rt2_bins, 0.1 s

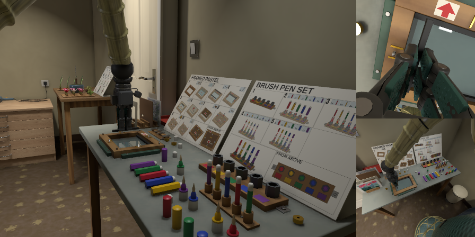R 663 100 863, 1 0 -100, -19 -98 0, 7. Camera 161 -872 1124, 61 76 -21, 78 -62 2

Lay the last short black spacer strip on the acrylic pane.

0 127 128 122 127 126 128 254
